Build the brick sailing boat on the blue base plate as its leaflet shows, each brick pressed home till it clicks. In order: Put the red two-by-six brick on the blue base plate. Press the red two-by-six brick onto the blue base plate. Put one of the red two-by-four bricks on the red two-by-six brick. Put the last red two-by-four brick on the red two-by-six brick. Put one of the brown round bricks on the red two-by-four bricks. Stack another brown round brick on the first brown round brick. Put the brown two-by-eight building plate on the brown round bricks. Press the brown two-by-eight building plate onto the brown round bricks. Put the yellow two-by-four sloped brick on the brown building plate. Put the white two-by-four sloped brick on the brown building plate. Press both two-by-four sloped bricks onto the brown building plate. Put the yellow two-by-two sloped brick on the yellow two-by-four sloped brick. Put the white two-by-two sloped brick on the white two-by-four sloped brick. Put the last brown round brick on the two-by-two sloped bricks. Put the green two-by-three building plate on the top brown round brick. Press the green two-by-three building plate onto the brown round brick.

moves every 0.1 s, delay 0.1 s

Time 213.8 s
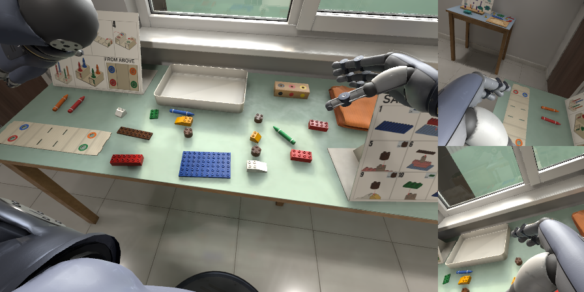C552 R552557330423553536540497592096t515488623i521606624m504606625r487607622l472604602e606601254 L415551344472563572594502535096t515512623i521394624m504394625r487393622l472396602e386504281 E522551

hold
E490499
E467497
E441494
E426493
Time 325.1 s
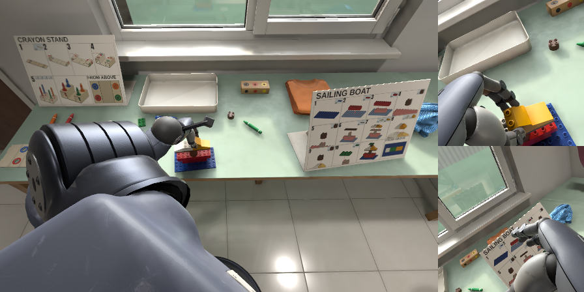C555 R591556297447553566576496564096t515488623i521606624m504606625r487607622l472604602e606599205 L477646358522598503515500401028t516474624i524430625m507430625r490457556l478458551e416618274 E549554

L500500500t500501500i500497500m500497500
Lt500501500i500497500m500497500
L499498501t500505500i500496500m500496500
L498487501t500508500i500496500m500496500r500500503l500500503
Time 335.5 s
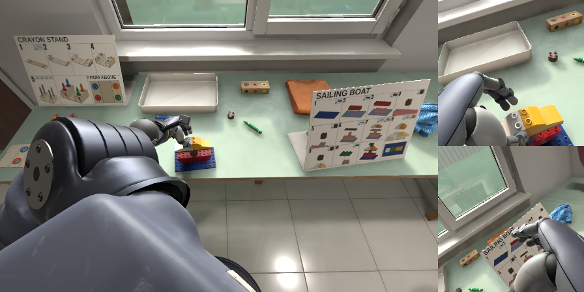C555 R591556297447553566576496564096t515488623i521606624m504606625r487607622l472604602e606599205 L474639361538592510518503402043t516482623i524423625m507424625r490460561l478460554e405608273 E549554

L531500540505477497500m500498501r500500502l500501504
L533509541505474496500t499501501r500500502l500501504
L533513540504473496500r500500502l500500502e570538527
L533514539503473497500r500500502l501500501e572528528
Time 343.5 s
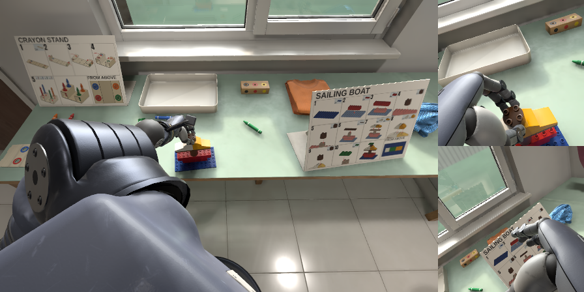C555 R591556297447553566576496564096t515488623i521606624m504606625r487607622l472604602e606599205 L474641357537593508514503401024t517470623i524431625m506431624r490457556l478458551e408611268 E549554

Lt500501500i500499500m501500500e499498502
Lt501501500i500498500m500498500
Lt501502500i500497500m500497500
hold
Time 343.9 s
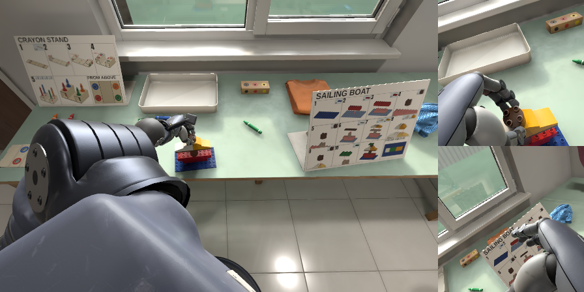C555 R591556297447553566576496564096t515488623i521606624m504606625r487607622l472604602e606600205 L474641357536593508514503401028t517473623i524429625m506429624r490457556l478458551e408610268 E549554

L500499500t500502500i500497500m500497500
L500492500i501500500m500500499
L500484500t499504500i500501500m500501500r500501502l500501501
L500478501t498505501i500500501m500500501r500502506l501502505
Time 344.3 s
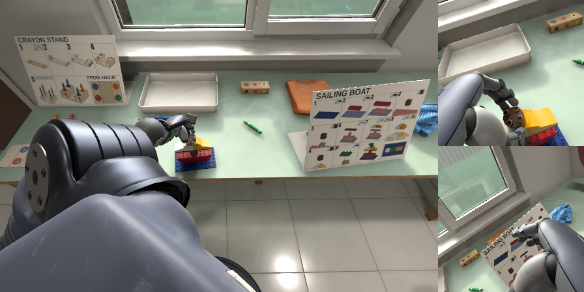C555 R591556297447553566576496564096t515488623i521606624m504606625r487607622l472604602e606599205 L474639357536593508514503401032t517475623i524427625m506427624r490457556l478458551e407610269 E549554

L499476504i499499500r500501504l500501503
L495479514r500503504l501501505
L490483524t499501500r500502504l500501504
L487489529e493492525
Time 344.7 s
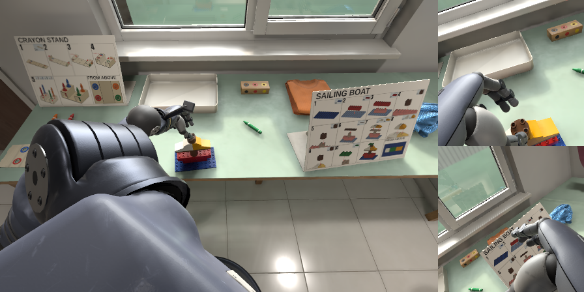C555 R591556297447553566576496564096t515488623i521606624m504606625r487607622l472604602e606600205 L472630361536593508514503401037t516479624i524427625m506427625r490460562l479460556e405608277 E549554

L488494527e494493521
L492497517r500499502l501500501e497496512
Le499499504
hold
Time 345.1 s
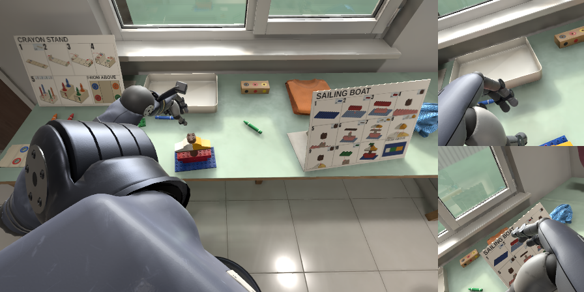C555 R591556297447553566576496564096t515488623i521606624m504606625r487607622l472604602e606599205 L468627370537593507514502401038t515480624i523427625m506427625r490460565l479461559e403606283 E549554

hold
L500500500
Lt500504501i500495502m500504498
Lt499513502i497484503m499517487
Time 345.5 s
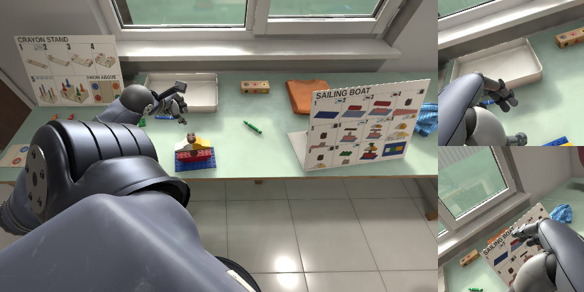C555 R591556297447553566576496564096t515488623i521606624m504606625r487607622l472604602e606599205 L468627370536593508514502401038t515480624i523427625m506427625r490460566l479461559e403606283 E549554

Lt500524500i496475500m499528468
Lt501526498i495475497m500522459
Lt501519497i494484496m501510466
Lt500510498m501503485
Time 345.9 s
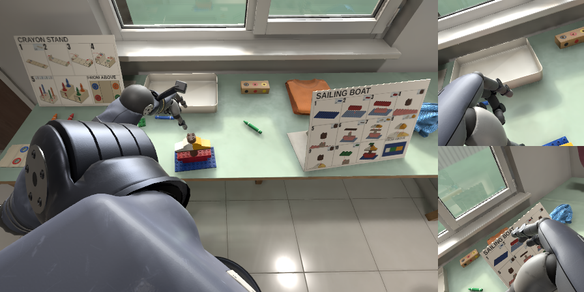C555 R591556297447553566576496564096t515488623i521606624m504606625r487607622l472604602e606599205 L468627370536593508514503401064t515506624i519398625m505456586r490460566l479461559e403606283 E549554

Lm501501494
Lm500500497
hold
Lt500497501i500503501
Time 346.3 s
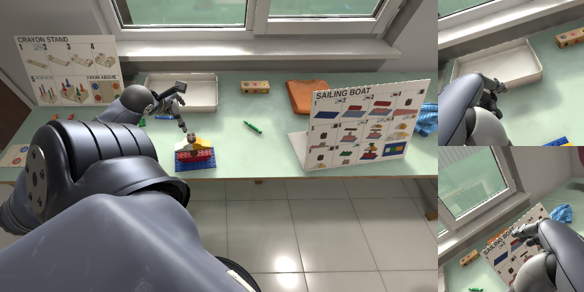C555 R591556297447553566576496564096t515488623i521606624m504606625r487607622l472604602e606599205 L468627370536593508514503401072t515512623i515394624m506456575r490460566l479461559e403606283 E549554

L493504505501494501500
L484510510501488503500t500495501i500505501
L477515515501481504500i500503501
L473518518502476505500t500496501i500504501
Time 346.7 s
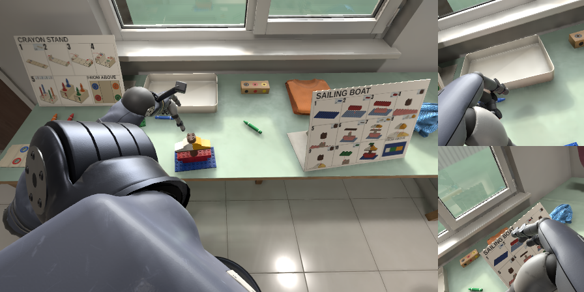C555 R591556297447553566576496564096t515488623i521606624m504606625r487607622l472604602e606599205 L462631374532594514530504405064t515507624i515399625m506456574r490460566l479461559e406609282 E549554

L471519520502474505500t500496501i500505501
L471519520501473504500t500498500i500502500e520517507
L472519519500472504500t500497500i500503500e521515512
L472518519499472504500t500497499i500503499e523514517
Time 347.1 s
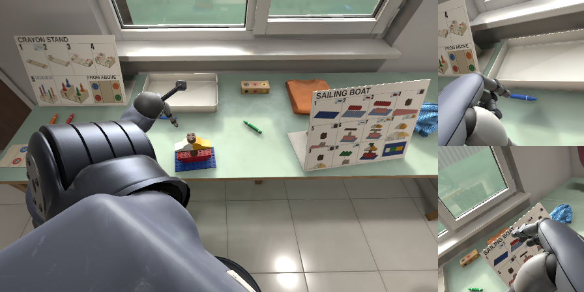C555 R591556297447553566576496564096t515488623i521606624m504606625r487607622l472604602e606599205 L449639383518595525564508423058t515503625i515403626m506456574r490460566l479461559e415617285 E549554

L473517519498473503500t500497500i500504500e524513521
L474517520497473502500t500496500i500504500e523511526
L474517520495473501500t500495499i500505498e523507530
L473517520494473501500i500504497e523503534
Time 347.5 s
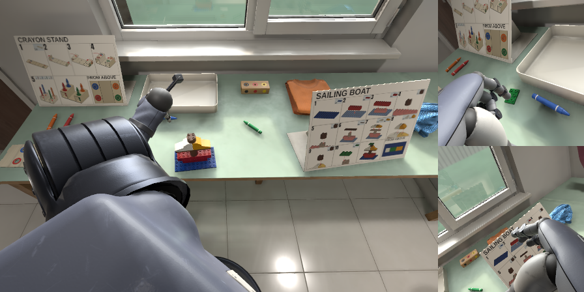C555 R591556297447553566576496564096t515488623i521606624m504606625r487607622l472604602e606599205 L437647391505597525588507454050t515498624i515410625m506456574r490460566l479461559e425621295 E549554

L472517520493473500500t500496497i500504494e522499536
L472517520492474499500t500495496i500503498
L472517521491474499500t500487500i500511500m500500498r500500499l500500499
L472518522490475498500t500500498i500504493m501500500r500500501l500500501
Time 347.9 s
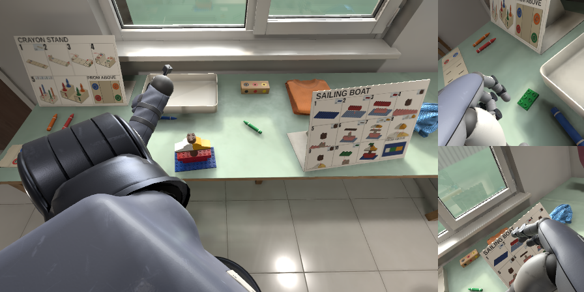C555 R591556297447553566576496564096t515488623i521606624m504606625r487607622l472604602e606599205 L424655401498599512600502495035t515488622i515419622m506456573r490460565l479461559e434619312 E549554

L473518520491476498500t500499492i500501492m500500501r500500501
L475519518492478498500i500498492m500500501l500500501
L479520515494482498500t500493487i500502492
L484521510496488499500t500496492i500504494
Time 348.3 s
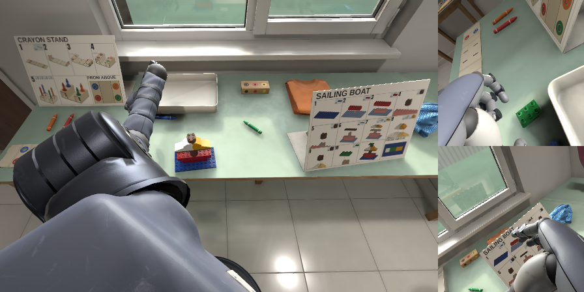C555 R591556297447553566576496564096t515488623i521606624m504606625r487607622l472604602e606599205 L414664407500600501597499525031t516485610i516421609m506456575r490460566l479461560e442609331 E549554

L490519505498494500500t501496495i501504497
L496511502t500498500i500503499m500500499r500500499l500500499
Lt500499499i500501500m500500499
Lt500499499m500501500
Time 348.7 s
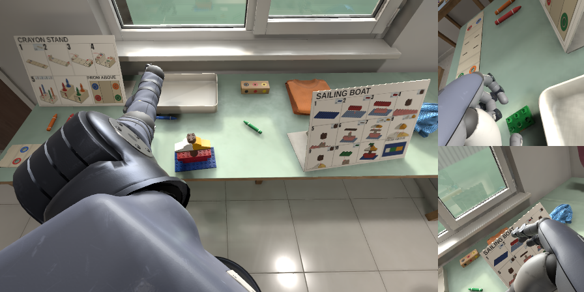C555 R591556297447553566576496564096t515488623i521606624m504606625r487607622l472604602e606599205 L412668408500600500596500528027t516483607i516424608m506456574r490460566l479461559e445605336 E549554

Lm500500501
Lr500500501
L500501500
L497509499
L494520498500499500500
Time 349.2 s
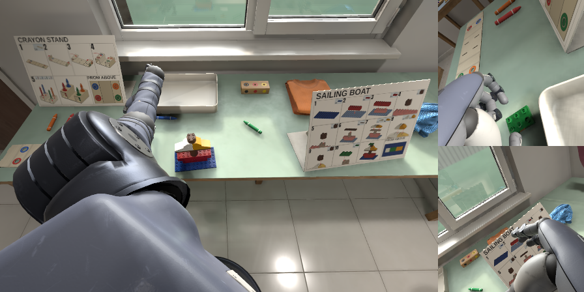C555 R591556297447553566576496564096t515488623i521606624m504606625r487607622l472604602e606599205 L412668408500600500596500527027t516482606i516424608m506456575r490460566l478461559e445605336 E549554

L495526498
L498525500
L499516500
hold
